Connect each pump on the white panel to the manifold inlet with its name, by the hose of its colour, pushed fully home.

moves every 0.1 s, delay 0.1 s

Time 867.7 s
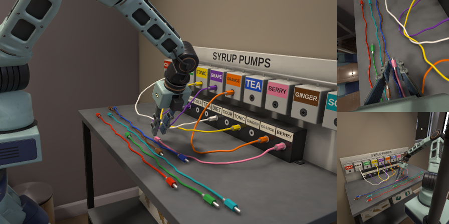C516 R495580473476587543587500549021e452471400

R500510500
R501506499
R502503501
R505501503
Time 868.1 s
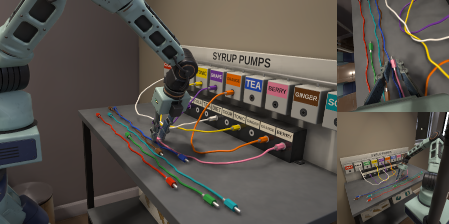C516 R495584473476587543587500549021e454473401

R506501504
R506501504
R507501504
R506500503
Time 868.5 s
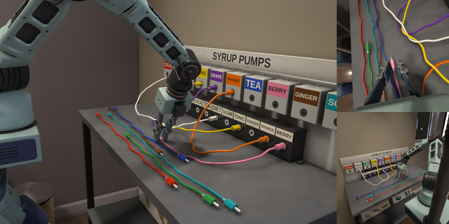C516 R497584475476587543587500549021e456474402

R503500502
R501500501
hold
hold
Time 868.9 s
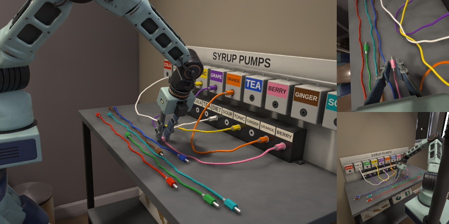C516 R499584476476587543587500549021e457475403

hold
R501501498
R502503497
R502504498
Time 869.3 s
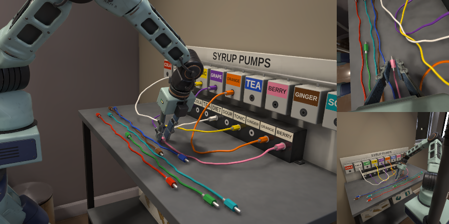C516 R499585475476587543587500549021e457475403

R501504500
R500502500
hold
R499500500500500500479
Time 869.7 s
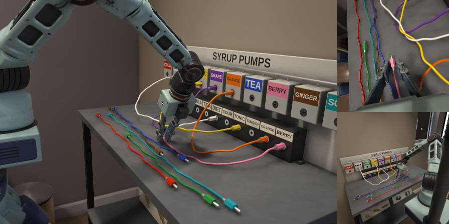C516 R499586475476587543587500549021e458476402

hold
R500500500
hold
hold
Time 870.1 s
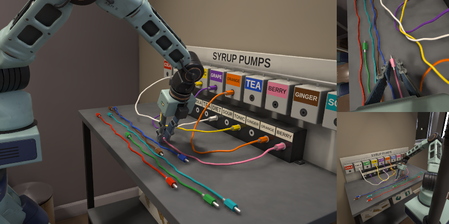C516 R499586475476587543587500549016e457476402

hold
hold
hold
R503493496
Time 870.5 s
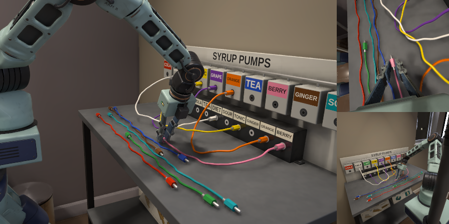C516 R499586475476587543587500549015e457476402

R505485492500501500500
R506476489500506500500
R506469488500511500500
R506464490500515500500
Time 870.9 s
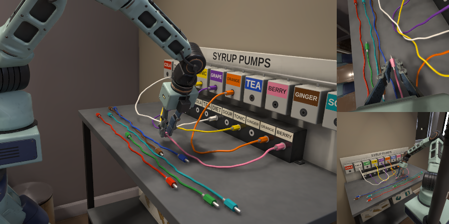C516 R501578471479587544590500543015e454473401

R505462494501516500500
R506460496501517500500
R507459496500518501500
R509461496500518501500
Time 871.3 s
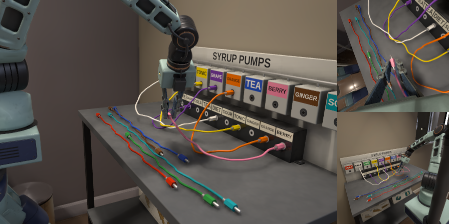C516 R504561468491587548598499519015e441462401

R513463495500518500500
R518466493500518500500
R523470491501518500500
R529478489501518500500
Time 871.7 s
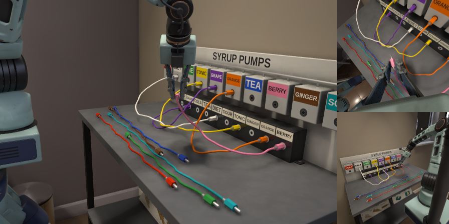C516 R510546466504587549600500492015e430453407

R534485487500518500500
R536492488500518500500
R537496488500518500500
R537499487500519499500
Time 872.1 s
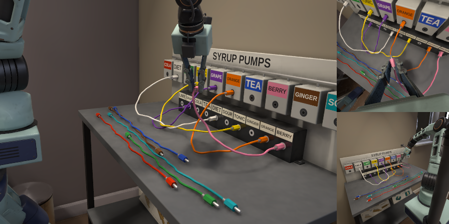C516 R524540460517587547594501466015e431452409

R537500487500519499500
R537500487500518499500
R538501487500518499500
R538502488500519499500
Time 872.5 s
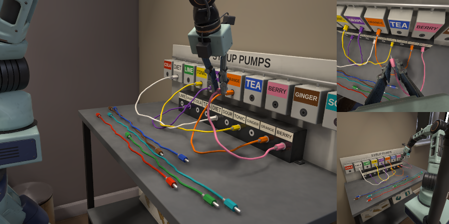C516 R541539454529587541581501441015e437455411

R537503488499518500500
R536506488499518500500
R536510489500518499500
R531513494500516499500
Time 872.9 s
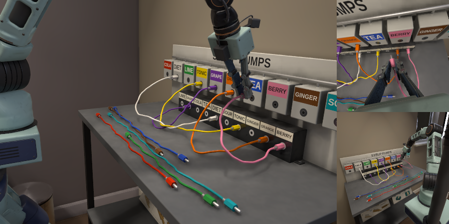C516 R557542449538587531562501421015e445459415

R527514498499514499500
R520513502499509499500
R514509503
R507505502
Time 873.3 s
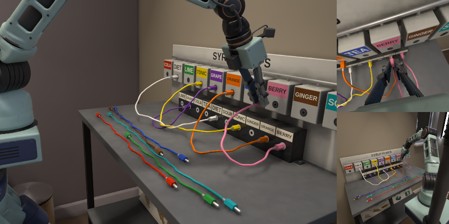C516 R567547448543587524548500412015e452464420

R503503501
hold
hold
hold
R502500502
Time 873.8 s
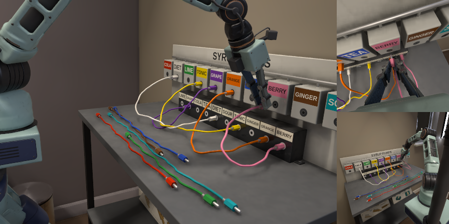C516 R569548448544587524548500412015e454466420

R504500503
R505501503
R505501503
R505500503
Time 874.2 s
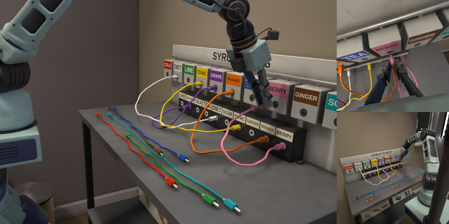C516 R570548449544587524548500412015e456467421

R505500503
R505500502
R505500502
R506500503
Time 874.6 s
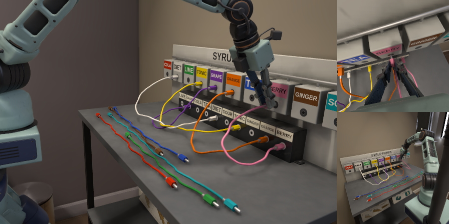C516 R573548450544587524548500412015e457468422

R507500504
R509500505
R511500507
R512500507
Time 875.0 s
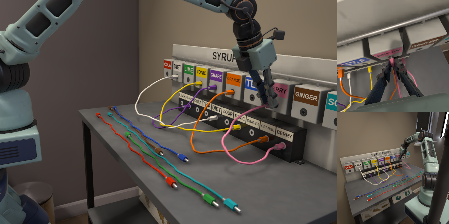C516 R575548451543587523548500412015e460471423

R514499508
R517499509
R518499510
R517500510
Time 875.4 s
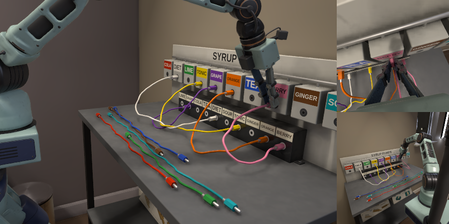C516 R576548452541588523548501412015e462473425

R514499508
R509500506
R505500503
R503500502
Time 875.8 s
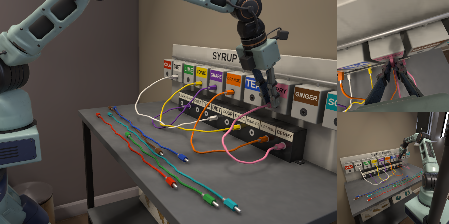C516 R576548452541588523548500412015e463474425

R501500501
hold
hold
R501500501500500499511
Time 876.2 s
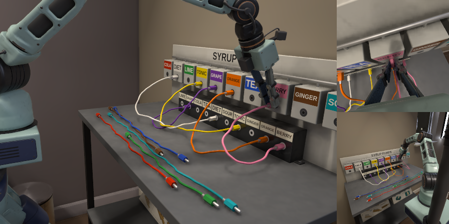C516 R576548452543587523548500412015e461472424

R500499500
R495494497
R489488494e488489492
R481484493501504500500
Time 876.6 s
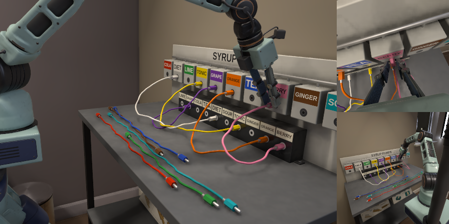C516 R575547452544587523547500412027e460470424

R475484493501509500500
R471489495500513500500
R469497496500516500500
R469503497500518501500
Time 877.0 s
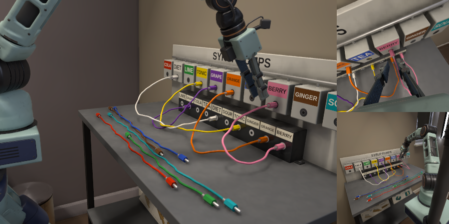C516 R564541449548586517534500406027e449460424

R470505497500518501500
R470508498499518501500
R471509498499518501500
R471510498500518500500
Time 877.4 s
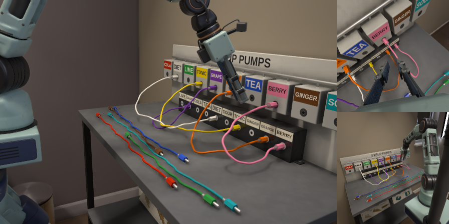C516 R550544448550587503507500400027e437451433

R472511497500518500500
R472512498500518501500
R473514499500519501500
R473514498500519501500
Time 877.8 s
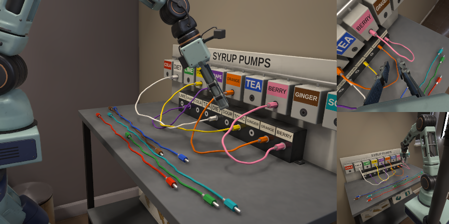C516 R538549447549587490480500402027e428447441

R473514497500519500500
R475515497500518500500
R474516498500518501500
R475516498500518501500
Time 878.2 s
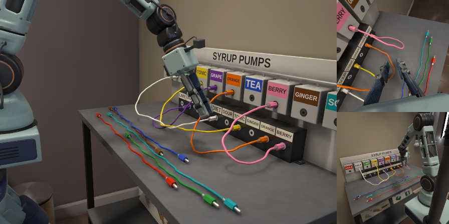C516 R526556446545587477453500411027e424446447

R476517498500519500500e502502510
R477518498500519500500e505503510
R478520498500518501500e507505512
R483520498500516501500e509507513
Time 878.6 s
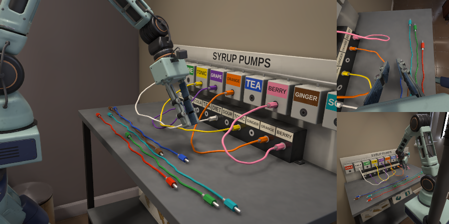C516 R516563445536587466431500428027e425447452

R488519499500514500500e511508513
R493517500500509500500
R496514500500505500500
R498509500500503500500
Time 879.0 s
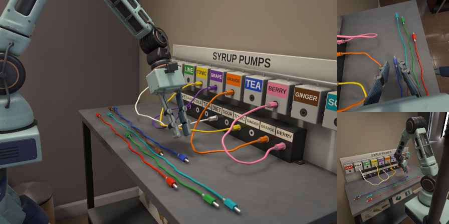C516 R511571445530587460419500441027e429450457

R500504500
hold
hold
hold
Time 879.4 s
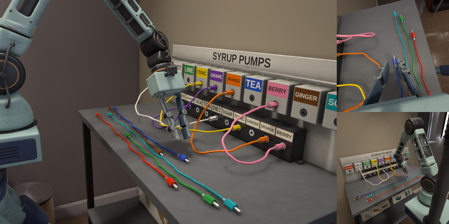C516 R511573445529586459418500443027e430451458

R501507497500502501500
R502514493501504501500
R503521493501504501500
R502523495500503501500
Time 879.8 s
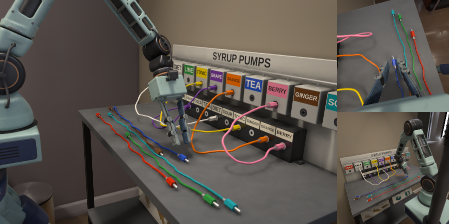C516 R512577443526587459416500446027e433453459

R501520497
R500515499
R499510500
R500506501
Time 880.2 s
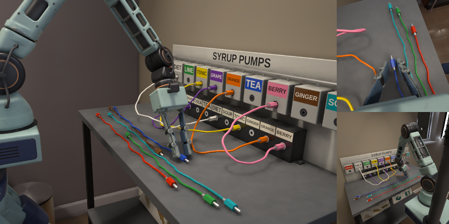C516 R512585442525587458415499447027e439457462

R500503500
hold
R500501500
R500501500500500500473
hold
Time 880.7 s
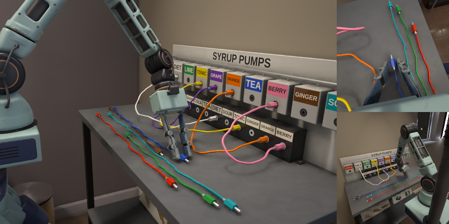C516 R512586442525587458415499447027e439458463

hold
hold
hold
hold
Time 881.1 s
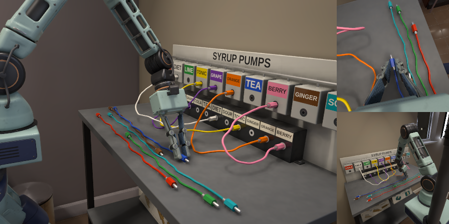C516 R512586442525587458415499447016e439458463

hold
hold
R500492500500499500500
R501482500500497500500
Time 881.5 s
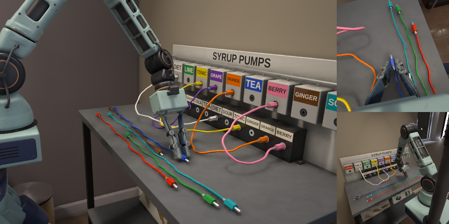C516 R512586442525587458415499447015e439458463

R501475501500493500500
R502471501500488500500
R503468502500484500500
R504466502500482500500
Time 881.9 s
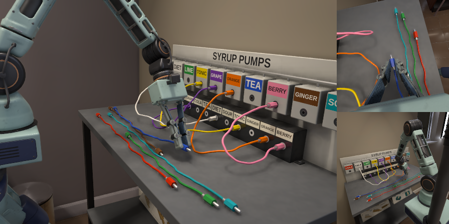C516 R512576443530587461421499438015e433452458

R505465502500482500500
R506465503500482500500
R507466504500482500500
R509466505500481500500
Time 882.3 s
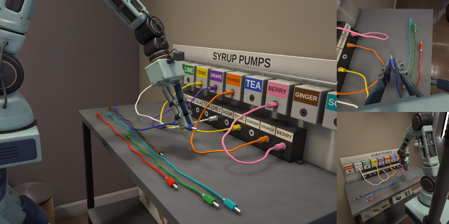C516 R514562444539587471441499419015e421445448

R510467505500481500500
R513469507500481500500
R516472510500481500500
R520476512500482500500
